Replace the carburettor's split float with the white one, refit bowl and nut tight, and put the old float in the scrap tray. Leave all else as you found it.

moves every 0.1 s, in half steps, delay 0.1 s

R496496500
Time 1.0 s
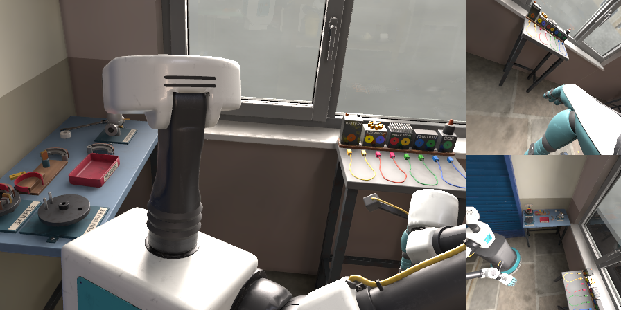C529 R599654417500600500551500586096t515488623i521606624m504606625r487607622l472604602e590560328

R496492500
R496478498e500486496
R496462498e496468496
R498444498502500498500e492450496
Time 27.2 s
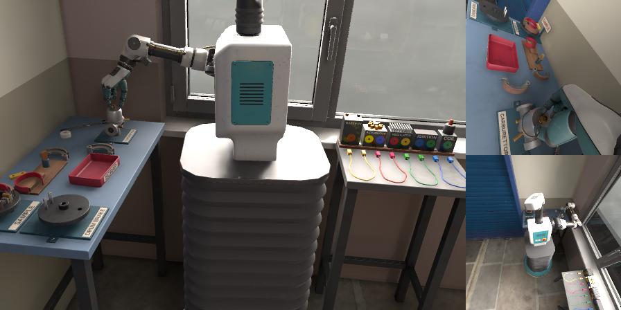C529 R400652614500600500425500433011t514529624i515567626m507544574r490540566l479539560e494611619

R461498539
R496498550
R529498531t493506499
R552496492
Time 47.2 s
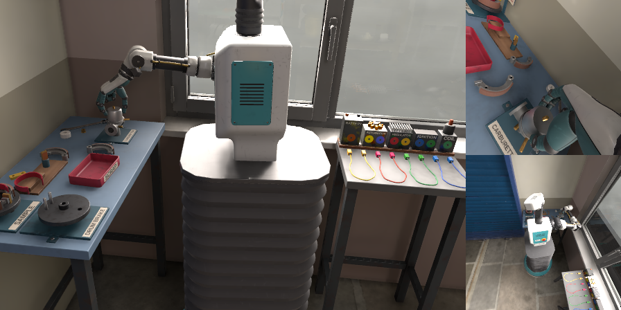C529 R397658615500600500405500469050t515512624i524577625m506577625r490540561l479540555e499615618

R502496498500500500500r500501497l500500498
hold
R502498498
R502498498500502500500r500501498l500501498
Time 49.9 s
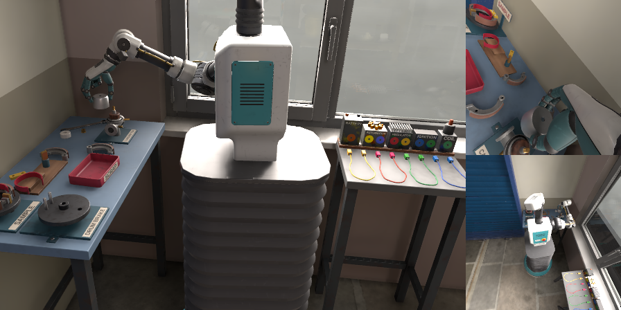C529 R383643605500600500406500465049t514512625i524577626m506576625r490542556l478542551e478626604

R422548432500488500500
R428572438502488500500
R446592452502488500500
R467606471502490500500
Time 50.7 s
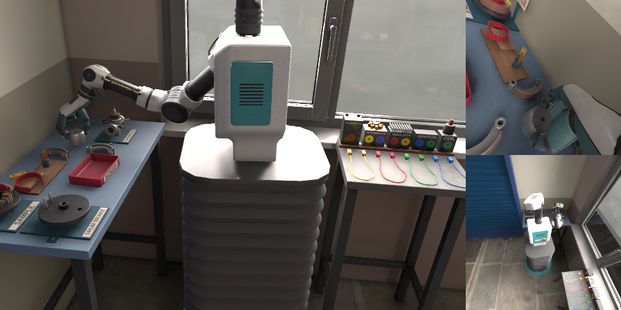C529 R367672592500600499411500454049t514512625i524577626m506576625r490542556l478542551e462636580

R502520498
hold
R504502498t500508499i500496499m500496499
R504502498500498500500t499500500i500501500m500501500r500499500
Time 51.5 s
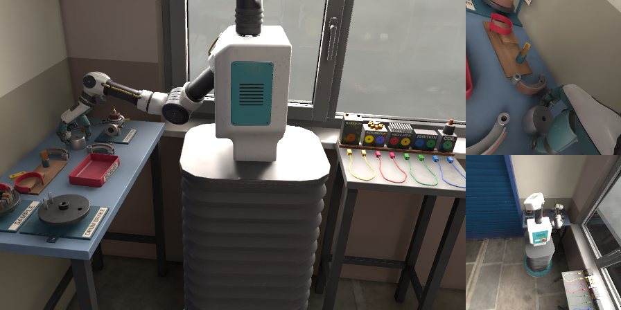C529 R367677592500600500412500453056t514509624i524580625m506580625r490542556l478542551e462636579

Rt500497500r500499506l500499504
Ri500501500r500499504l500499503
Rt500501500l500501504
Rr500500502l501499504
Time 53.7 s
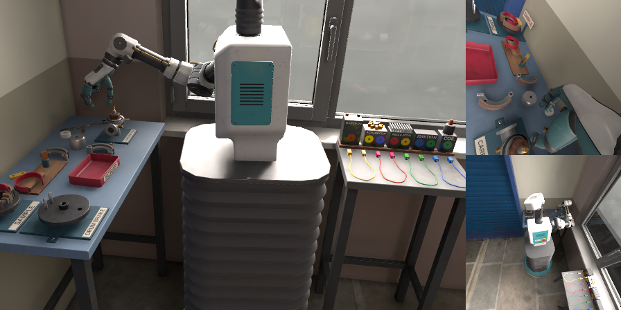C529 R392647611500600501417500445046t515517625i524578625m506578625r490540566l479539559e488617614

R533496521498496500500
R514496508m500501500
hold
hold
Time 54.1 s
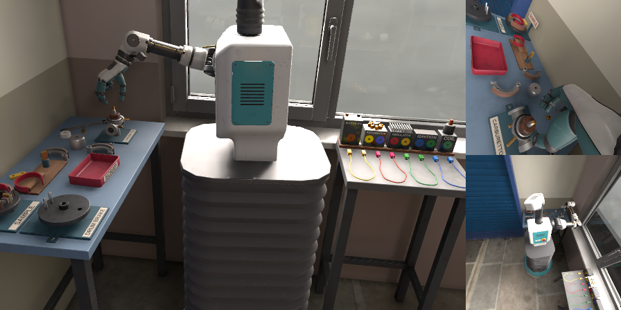C529 R397646616500600500418500443046t515516625i524577625m506577625r490540566l478539560e494610619

hold
hold
R502516498
R502538498
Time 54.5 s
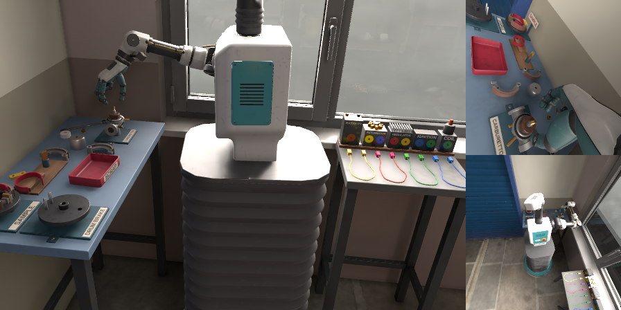C529 R397647616500600500418500443046t515516625i524577625m506578625r490540566l478539560e494610619

R502556498
R500558498
R500548496
R502536496t500505500i500495500m500495500
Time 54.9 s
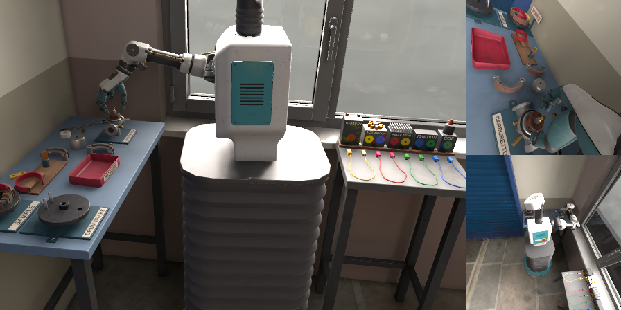C529 R397657616500600499418500443046t515516625i524577625m506578625r490540566l478539560e494615617

R502518498
R502506498500498500500t500505500i500495500m500495500
R500498498500500500500t500505500i500495500m500495500
Rt500505500i500495500m500495500
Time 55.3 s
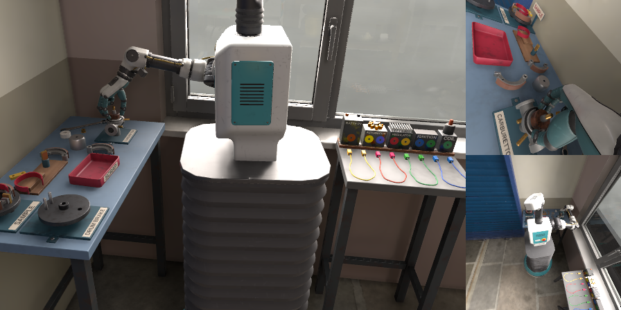C529 R397661616500600499418500443035t515521625i524571625m506572625r490540566l478539560e493618615

R502496498502502500500t500505500i500495500m500495500
R502496498t500503500i500499500m500499500l500500499
Rt500507498i499498499m500498499r500500498
Rt501512497i499495498m500496498r500500497l501500497
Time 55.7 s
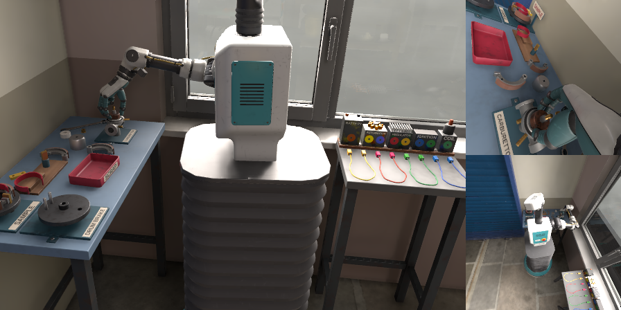C529 R397661616500600500418500443032t515522625i524570626m506570626r490540566l478539560e494618615

Rt501512497m500495498r500500497
R500492498t501512497i499493498m500494498r500500497l501501497
R500482498i499493499r500500497
R502462498r500500497l501500498
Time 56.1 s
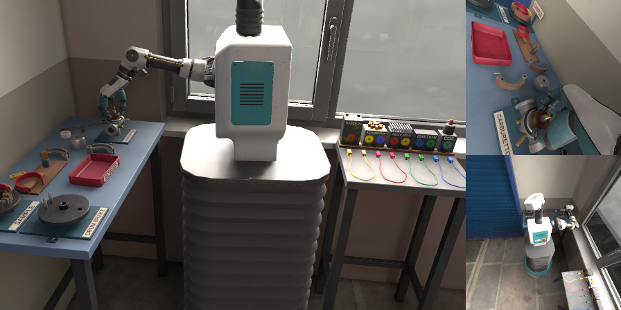C529 R397661616500600500418500443031t515524624i524569625m506570625r490540562l479540556e494618615

R502442498r500500497l500500498
R502432498
R502434498r500501497l500500498
R502450498
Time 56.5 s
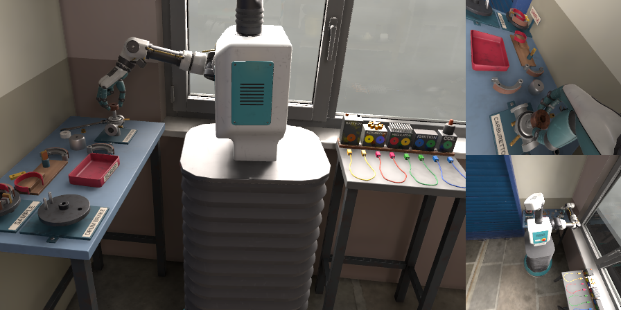C529 R397649616500600500418500443031t515524624i524569625m506570625r490540559l479540554e494612618

Rl500501498
hold
Rr499501499
hold
Rl500501499
Rr500501499
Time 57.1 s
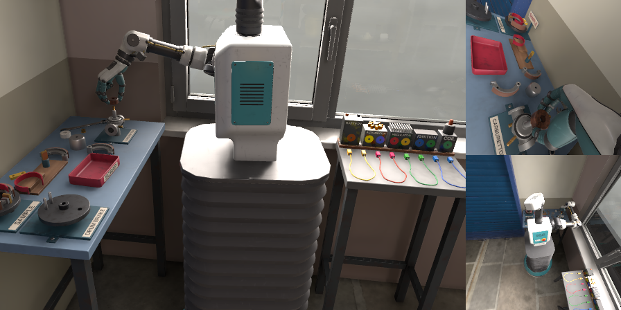C529 R397646616500600500418500443031t515524624i524569625m506570625r490542556l478542551e494610619

R500496496
hold
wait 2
R501498472500498500500
R502498444
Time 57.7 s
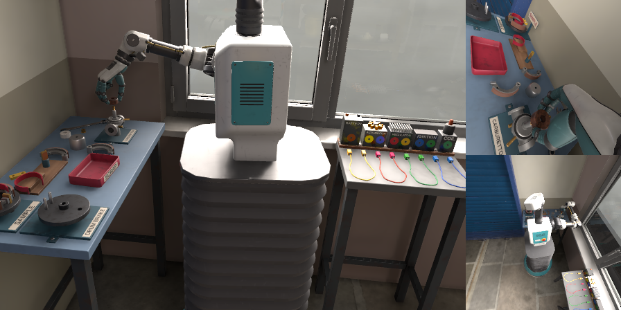C529 R397646615500600500418500443031t515524624i524569625m506570625r490542556l478542551e493611619

R503498406500494500500
R503498386500494500500
R502508372500492500500
R500516372500492500500
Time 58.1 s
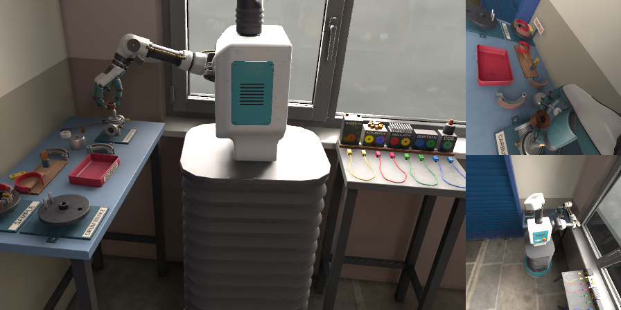C529 R398647601500600500419500441031t515524624i524569625m506570625r490542556l478542551e493616616

R500528374500492500500
R500534378498492500500
R502538378498492500500
R502538378500492500500
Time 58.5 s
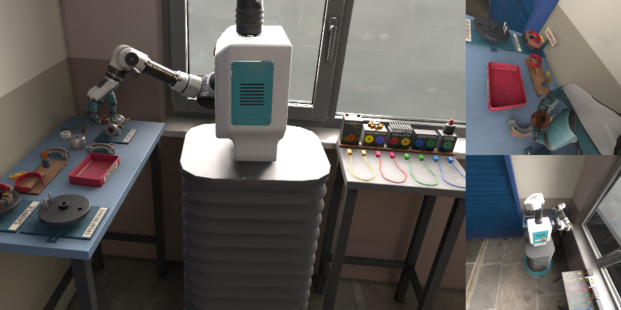C529 R398652578500600500422500437031t515524624i524569625m506570625r490542556l478542551e488635600

R502538378500492500500
R502544382500492500500
R503564406500490500500
R502584436502492500500
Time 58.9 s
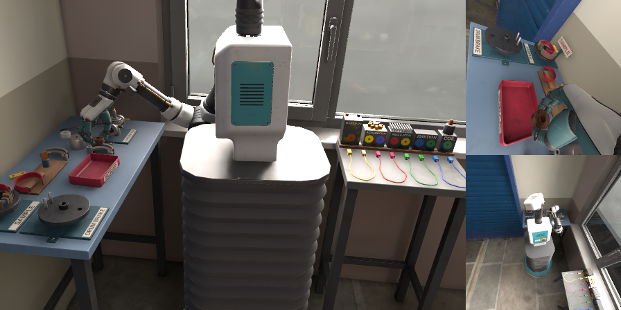C529 R398660556500600499426500433031t515524624i524569625m506570625r490542556l478542551e482651571

R503590468502494500500
R502576488
R502552498
R502530498
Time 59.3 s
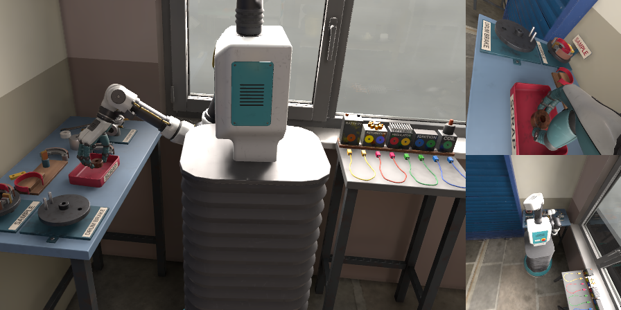C529 R398675547501600500429501430031t515524624i524569625m506570625r490542556l478542551e486656557

R500512496
Rt500508499i500495499m500496499
R500498498500498500500t500503500i500498500m500499500
Rt500499500i500501500m500501500
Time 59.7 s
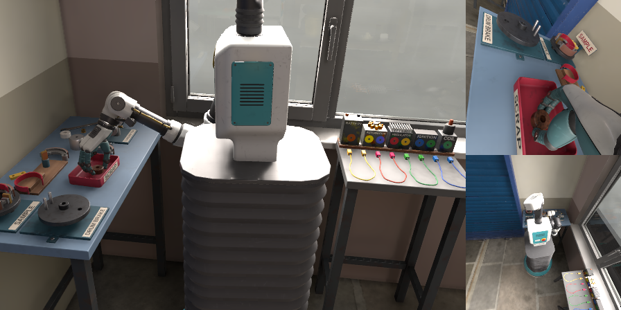C529 R398680547500600500429500430031t515523624i524569625m506570625r490542556l478542551e488657556

R502498500500498500500t500497500i500504500m500503500
Rt500496500i500505500m500505500
hold
Ri500503500m500502500r500499502l500499501
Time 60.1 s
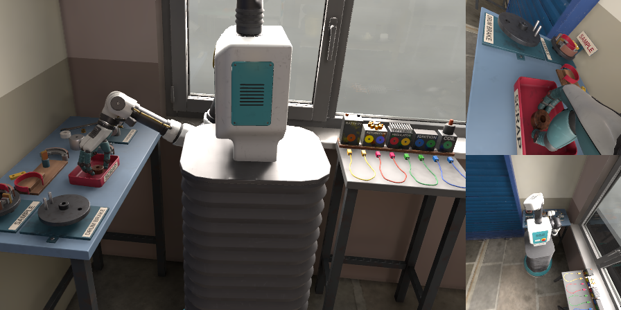C529 R399680547500600500429500429039t515520625i524573626m506574625r490542556l478542551e488657557

Rr500497503l500500503
R500484498r500499506l501498505
R500462498r500499504l500499503
R498432500500504500500t500498500i500502500m500503500r500500503l501498505
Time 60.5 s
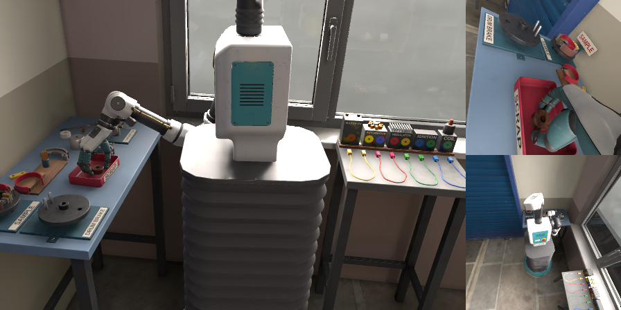C529 R399679547500600500429500429041t515518625i524575626m506575625r490540559l478541554e487657557

R496408504500512500500r500500502
R483412525500522500500t500498500r500500502
R460442557500528500500r500500502
R441476586500532500500r500500502l500500501
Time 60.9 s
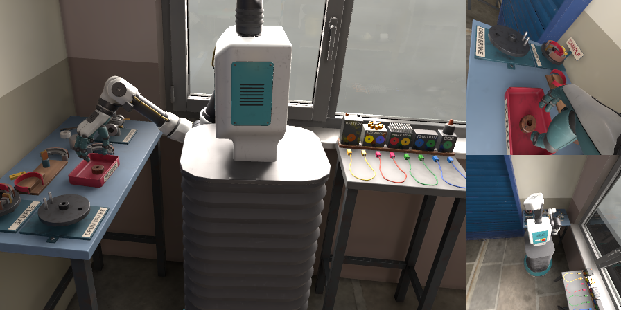C529 R396664550500600500423500436046t515517625i524577626m506578625r490540564l479539559e481653562

R429494598500532500500r500500502
R427496598500534500500
R429496596500532500500
R429496596502532502500
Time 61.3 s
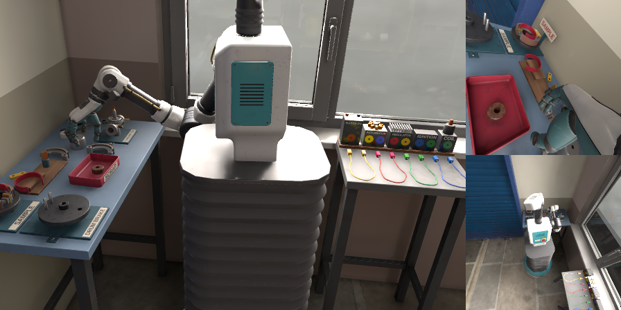C529 R383663568501600499411500454046t515516625i524577626m506578625r490540566l479539560e473646573

R431496596502532502500
R429496598502532502500
R429496598502532502500
R429498596502532502500
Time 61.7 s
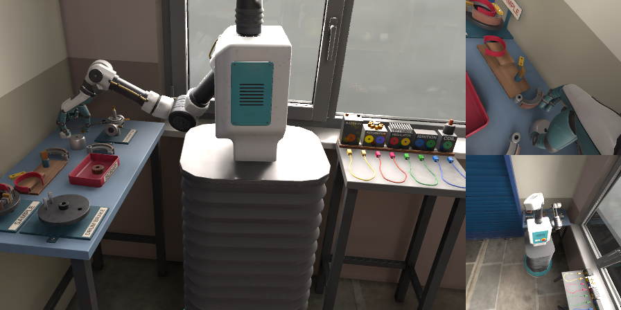C529 R369663587501600499404500473046t515516625i524577626m506578625r490540566l479539560e463638578

R429498596502532502500
R435502592502532502500
R440510582502530500500
R452520567502528500500
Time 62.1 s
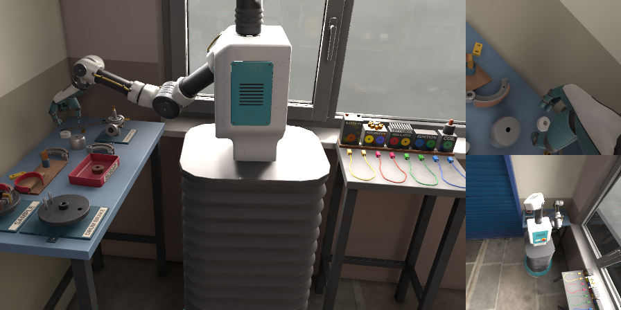C529 R356663605500600499400500493046t515516625i524577626m506578625r490540566l479539560e451626578

R471532539502522502500
R490540514502516502500
R500530498
R502512494502504500500
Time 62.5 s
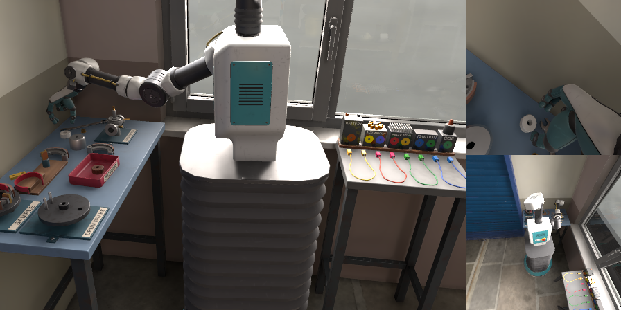C529 R350669613500600499400500506046t515516625i524577626m506578625r490540566l479539560e446621577

hold
R502496496
hold
R502504498
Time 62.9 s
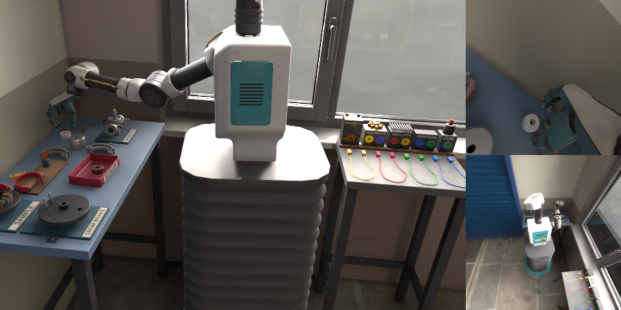C529 R350671612500600500400500508046t515516625i524577626m506578625r490540566l479539560e446621576

R502518496
R502532494
R500538494
R502534496
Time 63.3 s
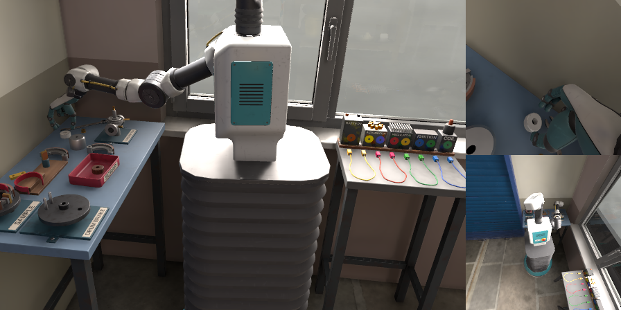C529 R350674612500600500400500508046t515516625i524577626m506578625r490540566l479539560e445621575

R502526496t500502500i500498500m500499500
R504514496t500505500i500494500m500495500
R504504496500498502500t500505500
R504500498t500505500i500494500m500495500
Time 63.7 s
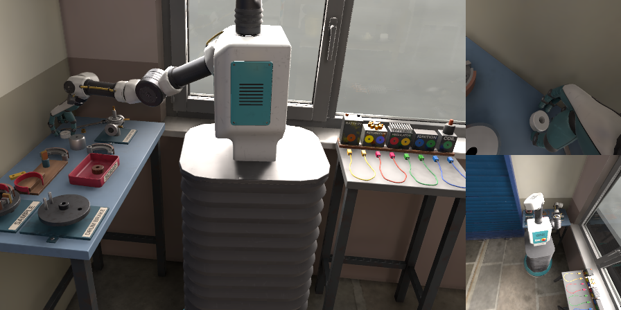C529 R350680612500600500400501508042t515518625i524575626m506576625r490540566l479539560e443619574

Rt500505500i500494500m500495500
R502496498500502500500i500494500m500495500
Rt500500499i500497500m500495500
Rt500505499i499498499m500499499
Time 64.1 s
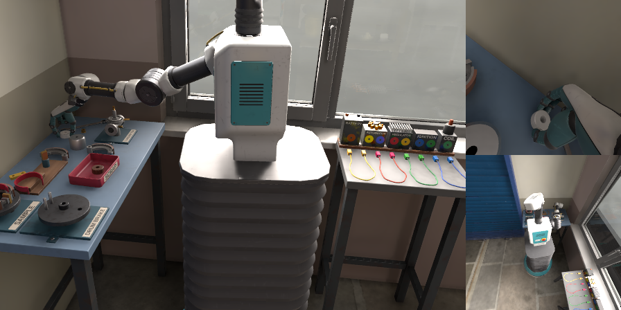C529 R350681612500600500400500507032t515522625i524568626m506570625r490540566l479539560e443619574

Rt501511498i499497499m500498499r500501498l500500498
Rt501515497i499495498m500497498r500500497l501500497
Rr500500497
Ri499493499m500495499r500500497l501501497
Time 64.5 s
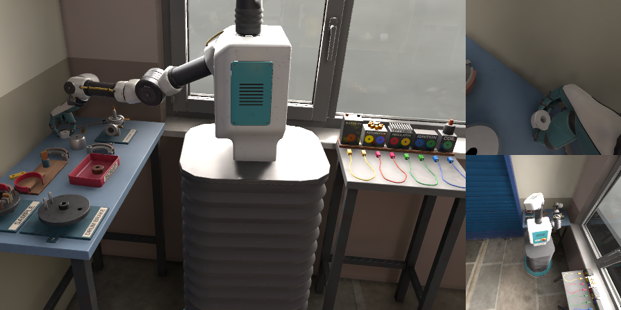C529 R350681612500600500400500508031t515523624i524568625m506570625r490540563l479539557e443618574

R506494498t501511498i499493499m500494499r500500497
R508494498r500500497l500500498
Rr500500497l500500498
hold
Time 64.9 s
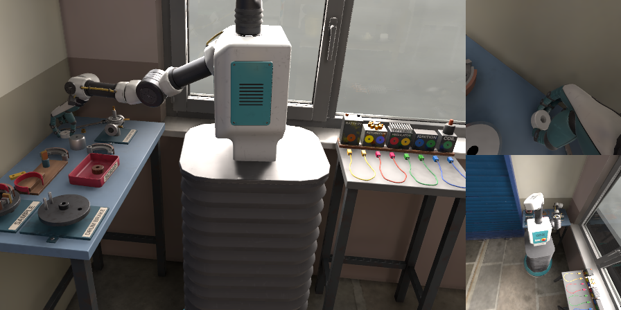C529 R350681612500600500400500508030t515523624i524568626m507570625r490540560l479540555e444619574

Rr500501497l500501498
hold
R502490496
R502468496r499501499l500501499
R504440498502498500500
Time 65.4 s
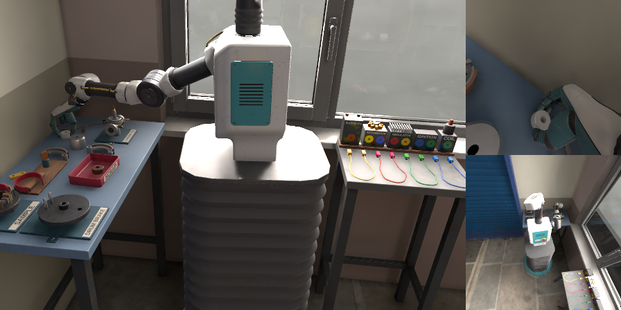C529 R350681612500600500400500508030t515523624i524568626m507570625r490541557l479540552e444620574

R510408500502494500500
R520392499500488500500r500502499l500501499
R544396503498486500500
R570414504498486500500
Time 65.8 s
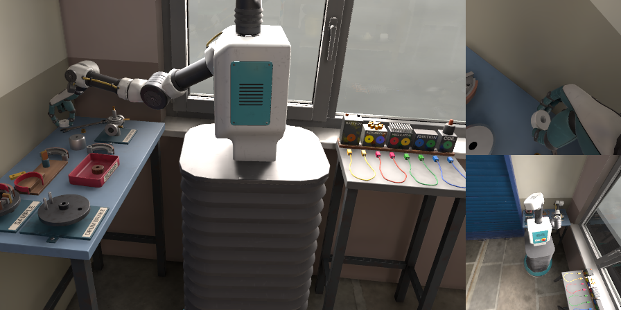C529 R351667612500600500400500504030t515523624i524568626m507570625r490542556l478542551e447622577

R592426505500486500500
R602432505500484500500
R612442507500482498500
R618454508498482498500
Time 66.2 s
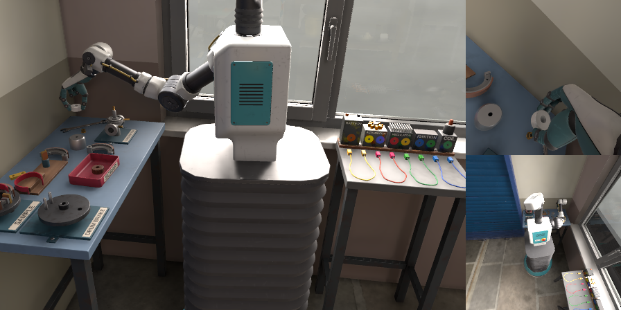C529 R366652613499600501400499495030t515523624i524568626m507570625r490543556l478542551e461629589

R614472507498484498500
R604484505498486500500
R590496503498488498500
R572502502498492498500
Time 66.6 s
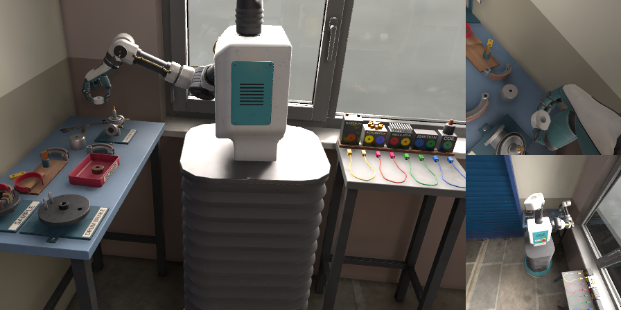C529 R389646615499600501401499484030t515523624i524568626m507570625r490543556l478542551e492619614

R550506498498494498500
R528506497
R510502498498498500500
R502498498
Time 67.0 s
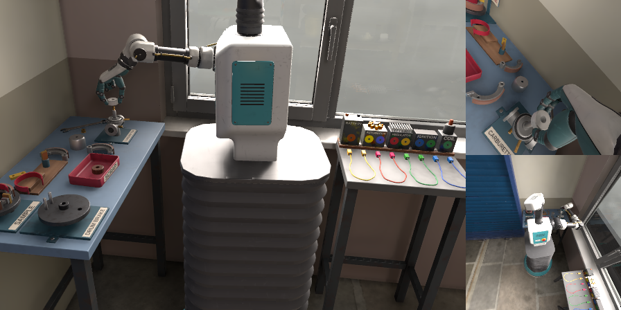C529 R397648615500600501402500480030t515523624i524568626m507570625r490543556l478542551e501606622

hold
hold
hold
hold
hold
